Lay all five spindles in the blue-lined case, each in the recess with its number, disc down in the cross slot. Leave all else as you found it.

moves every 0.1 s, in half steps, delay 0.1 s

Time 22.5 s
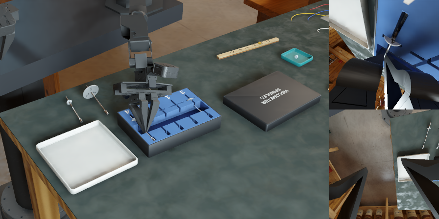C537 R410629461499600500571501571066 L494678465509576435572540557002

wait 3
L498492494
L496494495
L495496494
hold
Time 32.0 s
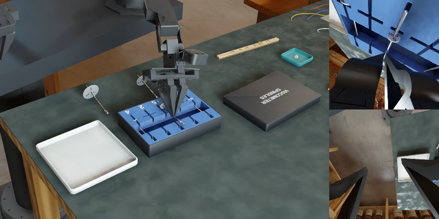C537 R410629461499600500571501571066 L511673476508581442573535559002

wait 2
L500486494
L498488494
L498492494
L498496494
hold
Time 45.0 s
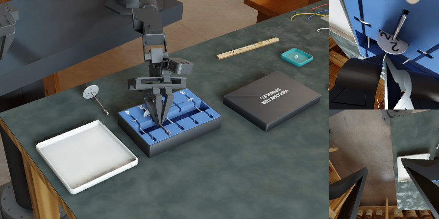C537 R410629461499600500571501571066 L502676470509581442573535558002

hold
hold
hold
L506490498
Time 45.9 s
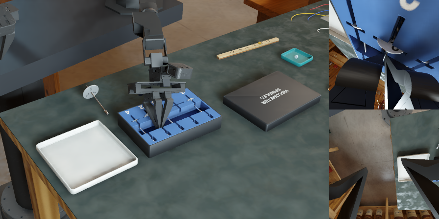C537 R410629461499600500571501571066 L502679470508580441573535558002

hold
hold
hold
hold
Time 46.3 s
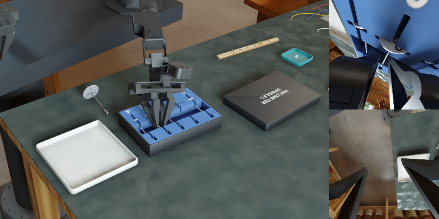C537 R410629461499600500571501571066 L502679470508580441574535558014

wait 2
L506448492492498499500
L502408487485498498500
L489374496489500496500
L471348509496500495505
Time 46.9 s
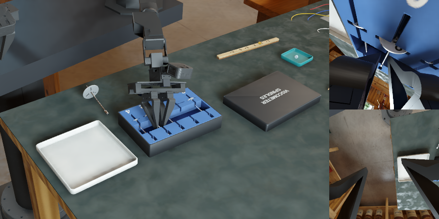C537 R410629461499600500571501571066 L502679470509580441573535558014

L442342527508502493500
L416360547516502491500
L401390560523502490500
L395414568526502490500
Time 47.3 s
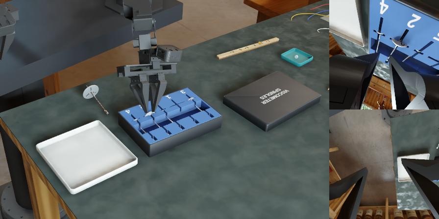C537 R410629461499600500571501571066 L495668476511586449574527561019

L396428573526500490500
L397436574526500490500
L402444570522500491500
L408450562516502494500
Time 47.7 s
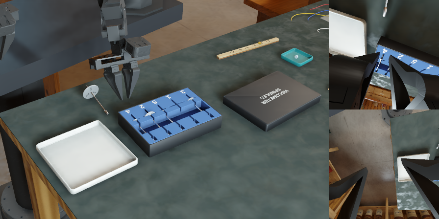C537 R410629461499600500571501571066 L479668488515594468575510566019

L420458549507502496500
L435462535500500497500
L452464524496500498500
L467468513
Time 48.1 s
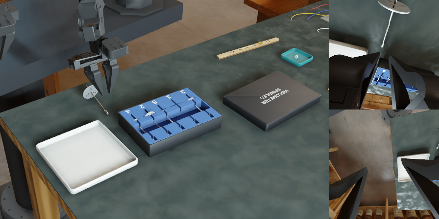C537 R410629461499600500571501571066 L467672497517596479575501566019

L481484506493502501500
L489500502494500500500
L494498500496500501500
L496496498
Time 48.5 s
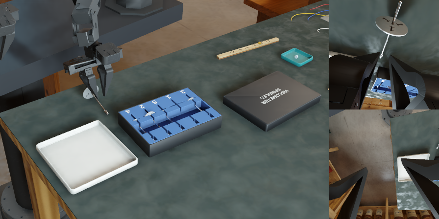C537 R410629461499600500571501571066 L464676500518596480575500566019

hold
hold
hold
L498484494497500500500
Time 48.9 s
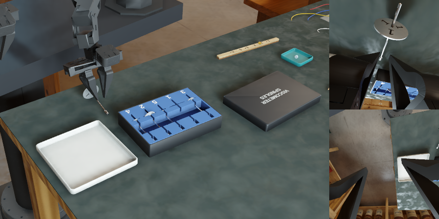C537 R410629461499600500571501571066 L464678500517597481575500566019

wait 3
L493490492
L490496495494502500494
L488500495
L488504495
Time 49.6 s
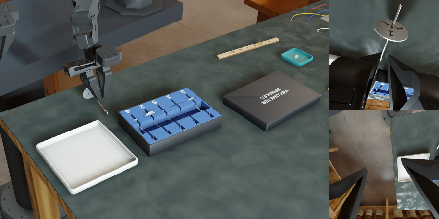C537 R410629461499600500571501571066 L464678500518596480575500566013

L490504498
L493508498
L496508498
L496506498
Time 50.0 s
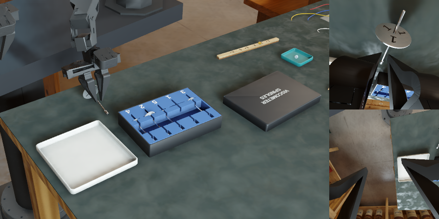C537 R410629461499600500571501571066 L463680500517596479576500565013

hold
hold
L496494495
hold
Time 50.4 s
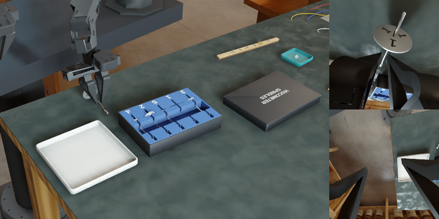C537 R410629461499600500571501571066 L463681500518596479576500565013

hold
hold
L496490495497500500487
hold
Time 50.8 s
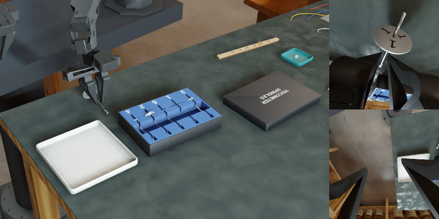C537 R410629461499600500571501571066 L463682500518596480576500565013

hold
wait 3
L498448491493500501500
L504408486489500502500
L528378478483500505500
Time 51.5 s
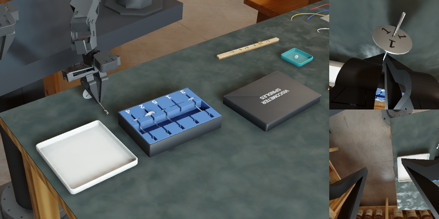C537 R410629461499600500571501571066 L463682501518596480575500566002

L556352464474500507500
L590344451464500510500
L614358445460498512500
L628378443457498511500
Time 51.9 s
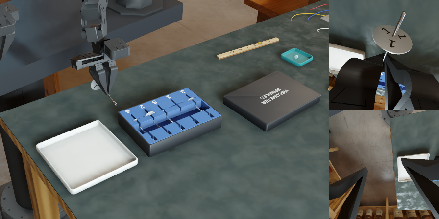C537 R410629461499600500571501571066 L471672498515595474576506565002

L637398444458498513500
L640422444460498512500
L644442446462498512500
L641448445464498510500
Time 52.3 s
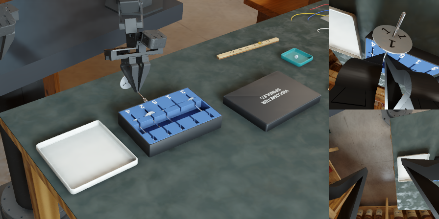C537 R410629461499600500571501571066 L491666491509591460575520563002

L637454447468498509500
L625474454477498507500
L609486463483498505500
L581496471
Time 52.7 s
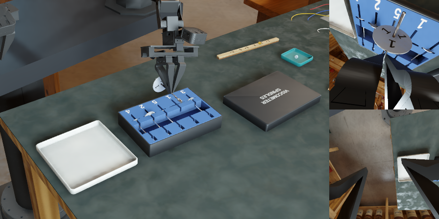C537 R410629461499600500571501571066 L511662484505585448574532559002

L555504481
L531508486
L516508491
L508508493496500501500
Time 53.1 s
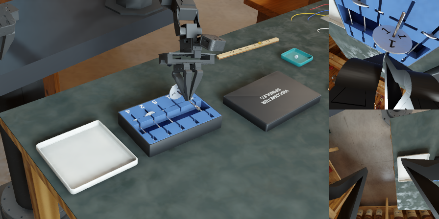C537 R410629461499600500571501571066 L519666482504584446573534559002

L506504495
L505500496
hold
hold
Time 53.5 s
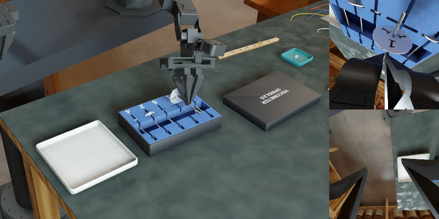C537 R410629461499600500571501571066 L519668482504584446573535559002

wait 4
L504490502500500500500
L504492505501500502500
hold
L503492503
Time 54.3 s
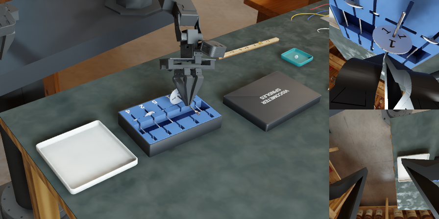C537 R410629461499600500571501571066 L519669482503584447573535559002

hold
hold
hold
hold
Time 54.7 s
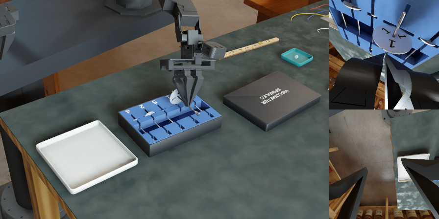C537 R410629461499600500571501571066 L519670483503585447573534559002

hold
L500488497
L499490496
L498492494
L498492494
hold
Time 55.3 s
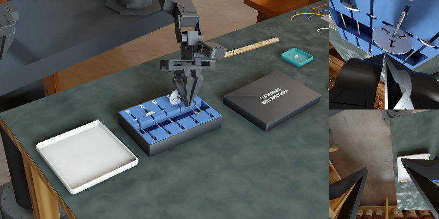C537 R410629461499600500571501571066 L519670483503585447573534559002

hold
L496490495499500498500
hold
hold
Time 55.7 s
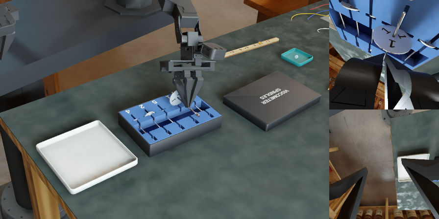C537 R410629461499600500571501571066 L519671483503585447573534559002

L498484494497500500500
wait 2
L496492493
L493498492
L495506491
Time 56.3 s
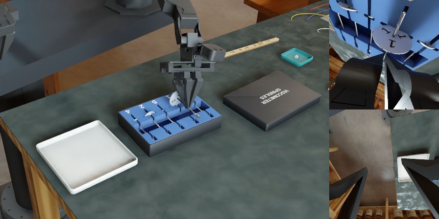C537 R410629461499600500571501571066 L519672483503585448573534560002

L495510491
L496512493
L498514494
L498512494
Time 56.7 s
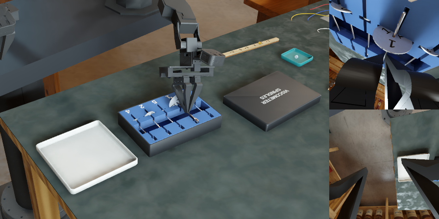C537 R410629461499600500571501571066 L519675482503585448572534560002

L498508494
L498502494
hold
hold
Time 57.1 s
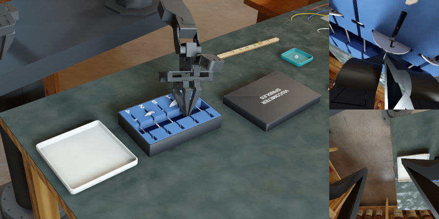C537 R410629461499600500571501571066 L519678482503585448573534560002

hold
hold
L499488496496500498512
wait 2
L498484494
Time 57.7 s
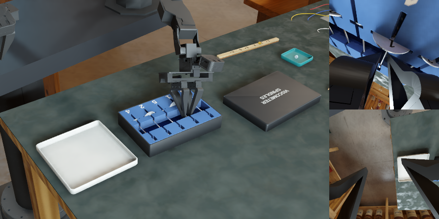C537 R410629461499600500571501571066 L519679483503585448573534560014

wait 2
L501442492493500498500
L502402487490500498500
L501366492490500495500
L498330494489500494500
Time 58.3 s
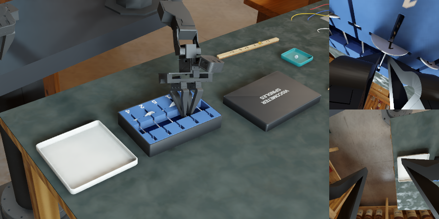C537 R410629461499600500571501571066 L518679483503586449573533560014

L487304506492502488500
L473300521497502484540
L458310543503502479540
L445326559506502473540
